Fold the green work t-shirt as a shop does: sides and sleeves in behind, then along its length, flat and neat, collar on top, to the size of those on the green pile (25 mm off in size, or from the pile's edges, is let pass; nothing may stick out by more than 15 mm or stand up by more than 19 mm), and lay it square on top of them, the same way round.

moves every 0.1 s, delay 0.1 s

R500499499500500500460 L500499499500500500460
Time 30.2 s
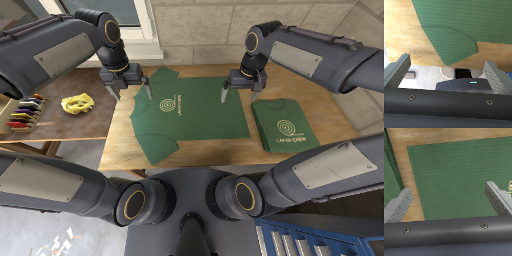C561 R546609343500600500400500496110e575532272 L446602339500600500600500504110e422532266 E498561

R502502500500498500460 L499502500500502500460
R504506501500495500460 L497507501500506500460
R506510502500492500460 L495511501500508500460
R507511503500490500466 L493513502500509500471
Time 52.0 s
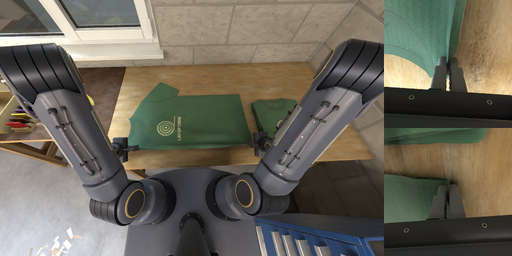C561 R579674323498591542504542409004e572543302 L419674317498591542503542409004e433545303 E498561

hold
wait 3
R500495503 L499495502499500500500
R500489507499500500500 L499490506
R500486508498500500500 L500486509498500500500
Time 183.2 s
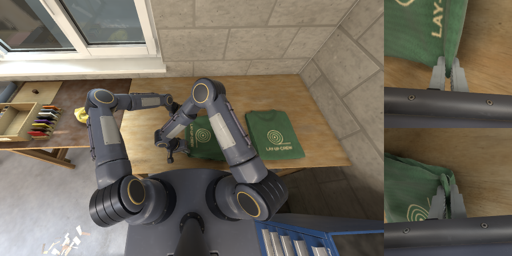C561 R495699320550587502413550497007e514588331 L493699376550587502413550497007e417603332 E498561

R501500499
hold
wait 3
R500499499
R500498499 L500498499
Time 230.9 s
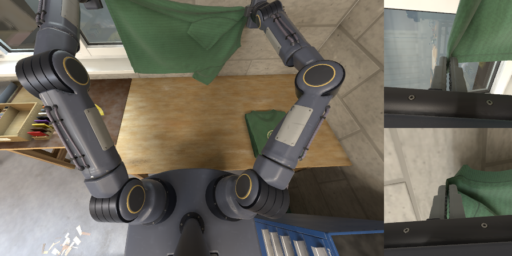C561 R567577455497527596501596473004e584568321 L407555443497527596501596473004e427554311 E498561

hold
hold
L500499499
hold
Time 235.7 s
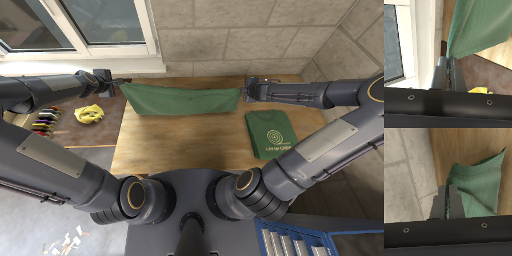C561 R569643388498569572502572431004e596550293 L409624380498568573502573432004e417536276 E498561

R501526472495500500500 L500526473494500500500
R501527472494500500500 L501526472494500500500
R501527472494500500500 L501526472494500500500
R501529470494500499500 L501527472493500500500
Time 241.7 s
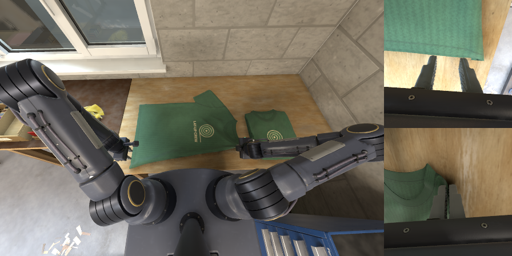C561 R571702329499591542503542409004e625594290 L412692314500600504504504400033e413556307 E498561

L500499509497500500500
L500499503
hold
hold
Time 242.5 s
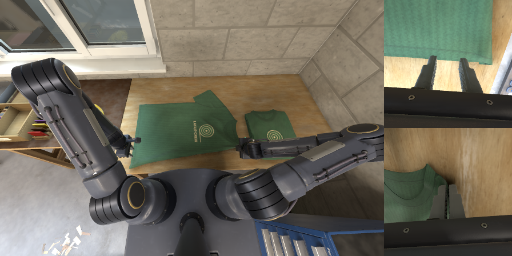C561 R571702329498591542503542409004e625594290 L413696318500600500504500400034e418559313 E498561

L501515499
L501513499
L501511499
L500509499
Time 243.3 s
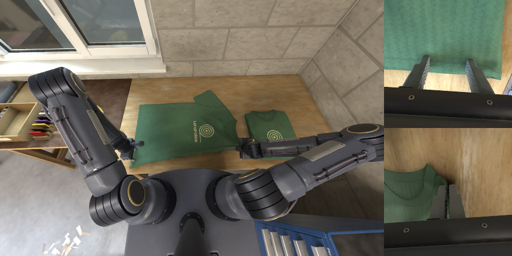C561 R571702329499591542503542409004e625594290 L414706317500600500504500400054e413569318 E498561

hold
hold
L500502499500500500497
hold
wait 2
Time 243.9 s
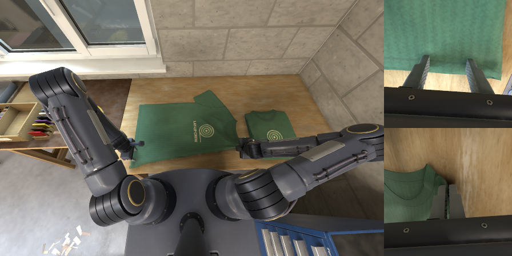C561 R571702329498591542503542409004e625594290 L413706318500600500504500400054e413569318 E498561

L500502499500500499497
R500499499 L500502499500500499497
L500502499500500500497
hold
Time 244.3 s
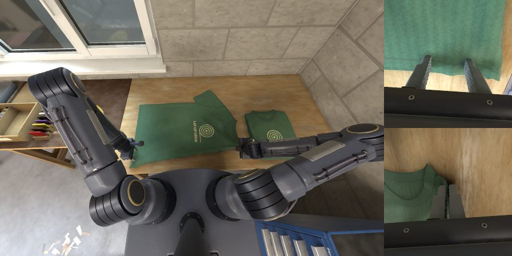C561 R571702329498591542503542409004e625594290 L414706318500600500504500400049e412569318 E498561

L500502499500500500497
hold
L499502499500500500497
hold
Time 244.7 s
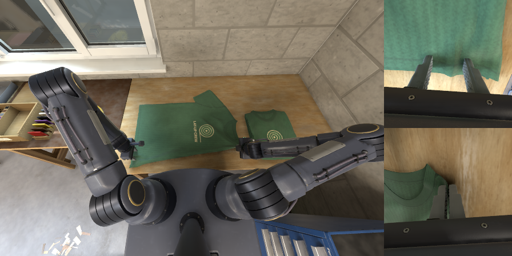C561 R571702329498591542503542409004e625594290 L414706318500600500504500400043e413569318 E498561

L500502499500500500497
hold
L500502499500500500497
hold
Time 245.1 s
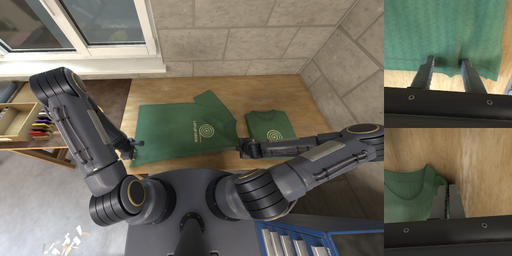C561 R571702329498591542503542409004e625594290 L414706318500600500504500400038e413569318 E498561

L500502498500500499497
hold
L499502499500500500497
hold
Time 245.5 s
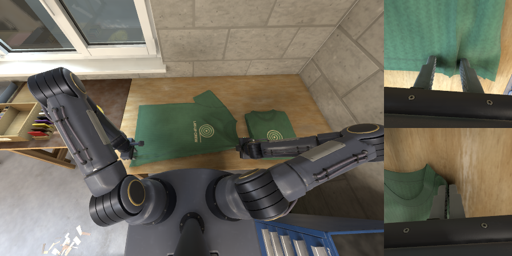C561 R571702329498591542503542409004e625594290 L414706318500600500504500400035e412569318 E498561

L499502499500500500497
hold
L500502499500500500497
hold
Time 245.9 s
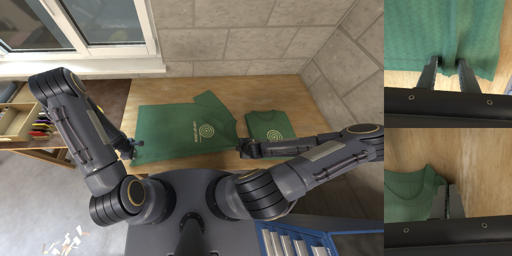C561 R571702329498591542503542409004e625594290 L413706318500600500504500400028e413569318 E498561

L500502498500500500497
hold
L499502498500500500497
hold
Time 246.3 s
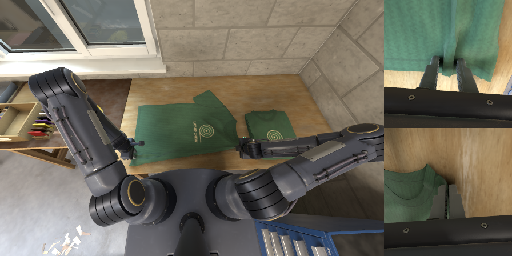C561 R571702329498591542503542409004e625594290 L414706318500600500504500400025e413569318 E498561

L500502499500500500497
hold
L500502499500500500497
hold
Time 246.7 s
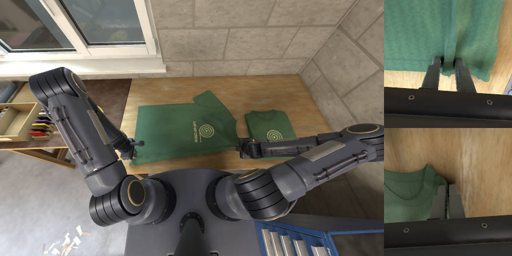C561 R571702329498591542503542409004e625594290 L414706318499600500504500400018e413569318 E498561

L499502499500500499497
hold
L500502499500500500497
hold
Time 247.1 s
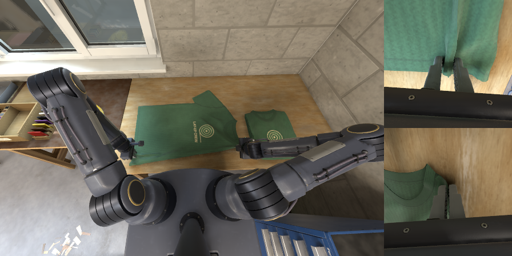C561 R571702329498591542503542409004e625594290 L413706318500600500504500400016e412569318 E498561

L500502498500501500497
hold
L499502499500500500497
hold
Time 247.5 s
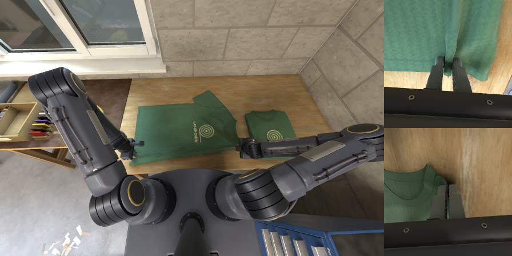C561 R571702329498591542503542409004e625594290 L414706318500600500503500400011e413569318 E498561

L500502499500500500497
hold
hold
hold
L499502499500500500497
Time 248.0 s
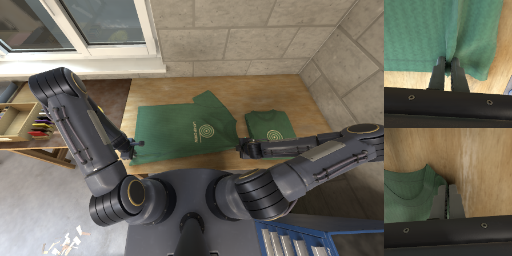C561 R571702329498591542503542409004e625594290 L414706318500600500504500400008e413569318 E498561

L499502499500500500507
L499502499500500500497
hold
hold
L499502499500500500507
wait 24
L499502499500500500490
hold
hold
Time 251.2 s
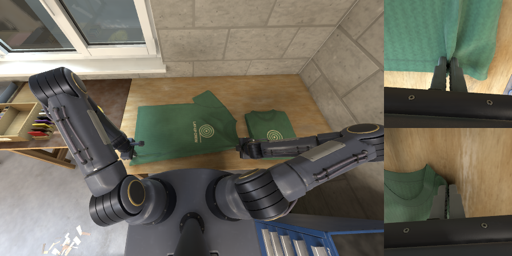C561 R571702329498591542503542409004e625594290 L413706318500600500504500400004e413569318 E498561

hold
hold
R499497501 L499497502502500500500
R499494502 L498492505505500500500
R499491503499500500500 L498487507506500500500
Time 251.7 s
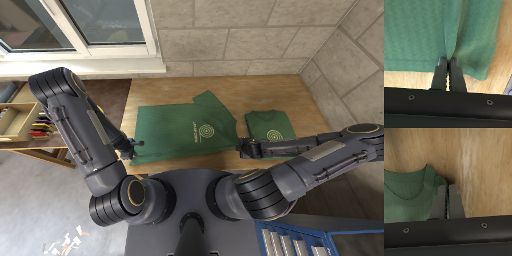C561 R571702329499591542503542409004e625593290 L413705318500600501504501400004e412568317 E498561

R500490504 L498485509506500500500
R500488507498500500500 L499483512505500500500
R500487509498500500500 L499481514504500500500
R500485512498500500500 L498480516504500500500
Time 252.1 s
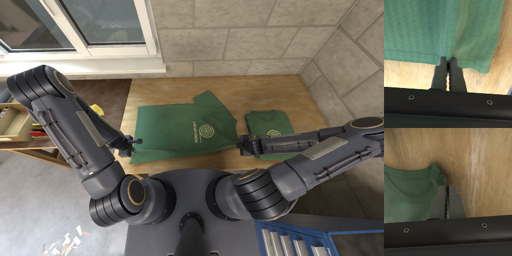C561 R571698331498591541503541409004e622586292 L413700322499600509504509400004e411563312 E498561

R500483515498500500500 L498479518504500500500
R499481517498500500500 L498479520503500500500
R499479519498500500500 L499478521503500500500
R499477522498500500500 L499476523504500500500
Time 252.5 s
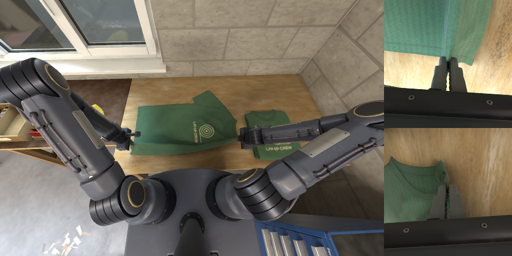C561 R571690338498593537503537407004e615574295 L412690330500599515504515401004e415555308 E498561

R499476524498500499500 L499476524503500500500e520486495
R499475525497500499500 L498476525502500500500e523488497
R499475525 L498476525503500500500e520489497
R499475524498500500500 L498475524e516490496
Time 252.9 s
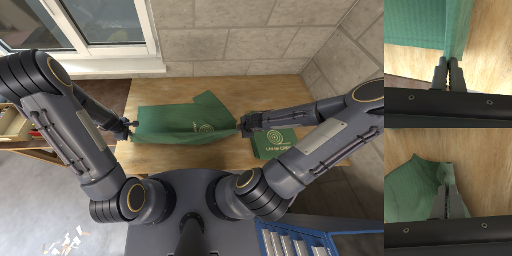C561 R570680349499594534503534406004e602559299 L412680341500598519503519402004e423549305 E498561

R500476523 L499475524502500501500
R499476523498500501500 L499475524502500501500
R499476522 L499475524502500500500
R499477521498500500500 L498476523502500500500
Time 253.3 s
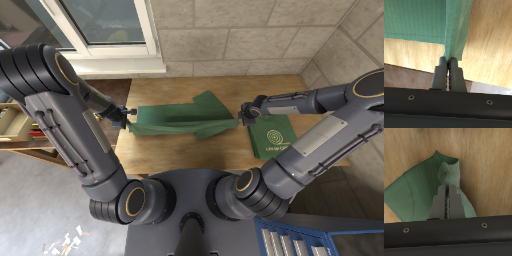C561 R570669360499595531503531405004e597554297 L411669352499598522503522402004e430545303 E498561

R499477521498500500500 L498477523502500500500
R499477522498500500500e503505503 L499477523502500500500
R499478521e502505504 L499478521502500500500
R499479520499500500500e500504505 L499479520
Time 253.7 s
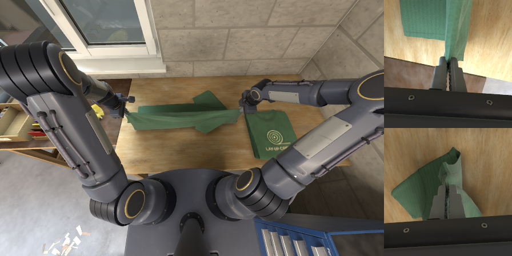C561 R570659370499596529503529404004e598555297 L411659363499597524503524403004e433543301 E498561

R499480518e499504506 L499481519501500500500
R499480518499500500500 L499482518
R499482516 L498483516501500500500
R499484515 L499484515
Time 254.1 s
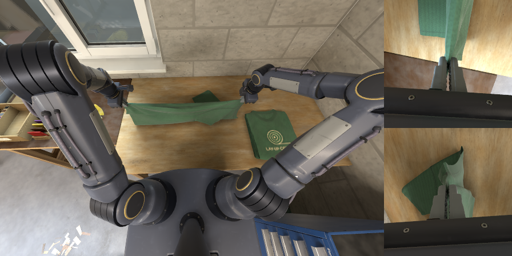C561 R569651378499596527503527404004e598556299 L411650371499597525503525403004e436543302 E498561

R500486513 L499486512
R500488511499501499500 L499488510
R499490508 L500490509
R500494505500500500500 L500494505
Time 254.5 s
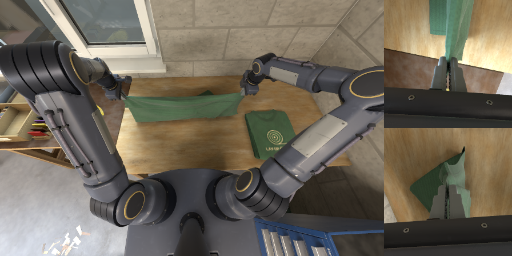C561 R569644385499597526503526403004e596557302 L410644377499597526503526403004e436543303 E498561

R500497501
hold
hold
hold
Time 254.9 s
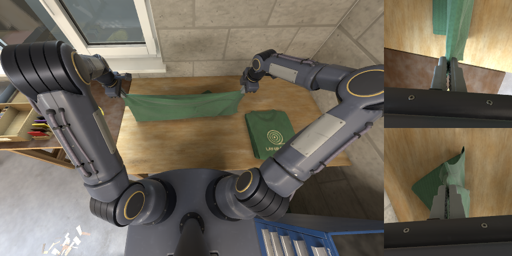C561 R569643386499597526503526403004e596558303 L410643379499597526503526403004e437544303 E498561

hold
hold
hold
hold
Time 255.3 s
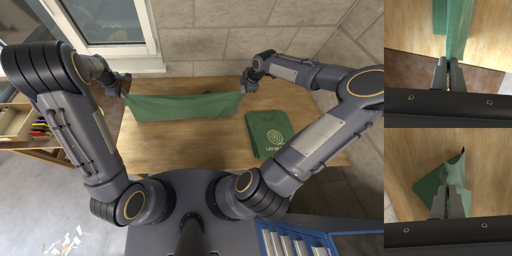C561 R569643386499597526503526403004e596558303 L410643379499597526503526403004e437544303 E498561

hold
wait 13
R500502495 L499502496
R501506492 L499505492501500500500
R501508489 L499508489
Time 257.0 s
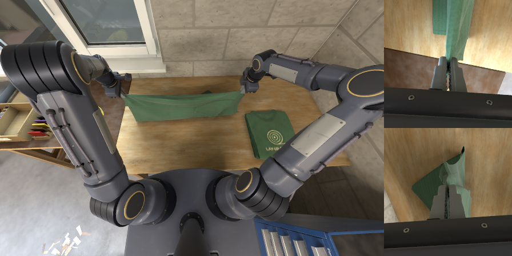C561 R569643386499597526503526403004e596558302 L410643379499597526503526403004e437544303 E498561

R501508488501500500500 L500509489
R501509488 L499509488501500500500
R501510488501500500500 L499510487e500499499
R501511487 L500511487501500500500
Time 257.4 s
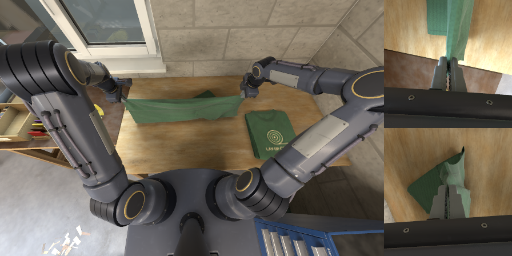C561 R569647382499596527503527404004e597556300 L410647375499596527503527404004e435543301 E498561

R501511486501500500500 L500512486501500501500
R501512485 L500512486
R500512485501500500500 L500512485502500500500
R500513485 L500513485
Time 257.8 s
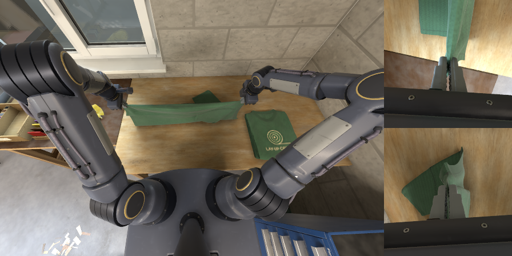C561 R570652376499596528503528404004e598555298 L410652369499596528503528404004e434542300 E498561

R500513484501500500500 L500513485
R500515483502500500500 L500515484501500500500
R500515483 L501515483502500500500
R501515483501500500500 L500515483
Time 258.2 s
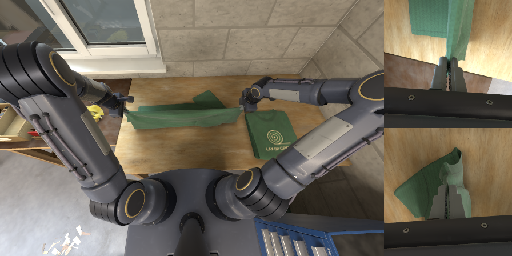C561 R570660369499595530503530405004e598554297 L410659362499595530503530405004e431542299 E498561

R501516483501500500500 L500515483502500500500
R500515484502500500500e501501501 L500515483
R500515483 L500516483502500500500
R501516482501500500500 L501516483
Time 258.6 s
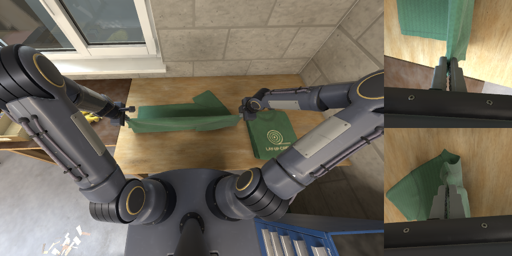C561 R570666363499595531503532405004e598554296 L410666356499595532503532405004e425543298 E498561

R501516482502500500500 L501516482502500500500
R501517482 L501517482
R500516482501500500500 L500516482501500500500
R500516483 L500516482501500500500
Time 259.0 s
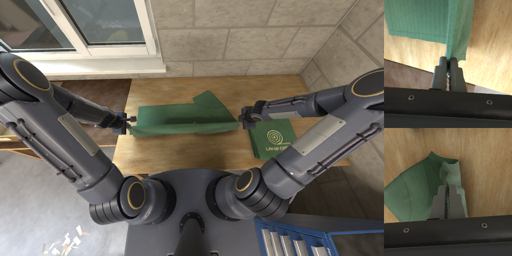C561 R571674355499594534503534406004e597555298 L411674348499594534503534406004e416547298 E498561

R501516482501500500500 L500516483502500500500
R501516482502500500500 L501516483502500500500
R501515483 L501516482502500500500
R501515485502500500500 L501515483
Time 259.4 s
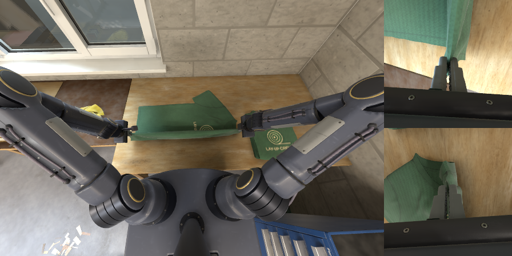C561 R571682347498593536503536407004e603560299 L411682340499593536503536407004e405552296 E498561

R500515485 L500515484502500500500e477518496
R500514484502500500500 L501514485e478518495
R501514484 L500515484
R501514485501500500500 L501514484501500500500
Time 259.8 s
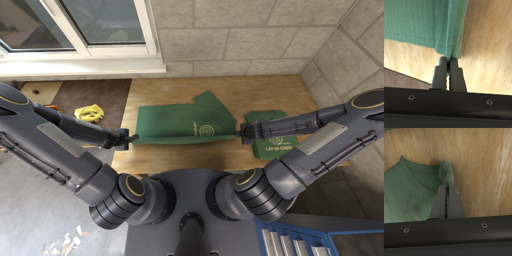C561 R571688341498593538503538407004e611570297 L411688334499592538503538408004e395560294 E498561

R500513486501500500500 L501513486502500500500
R500512486502500500500 L501513486502500500500
R500511487 L500512487
R500511488501500500500 L500511487501500500500
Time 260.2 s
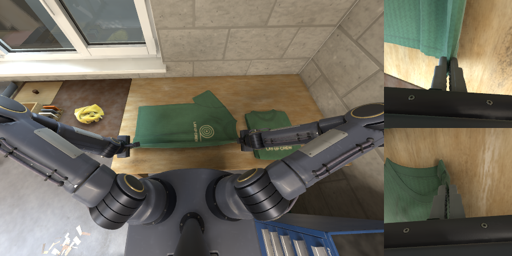C561 R571694335498592540503540408004e618579295 L412695327499592540503540408004e388567293 E498561

R501511488 L500511488501500500500
R501510489501500500500 L500510489501500500500
R501509490e510521490 L501509489501500500500
R500508490501500500500e510520489 L501508491
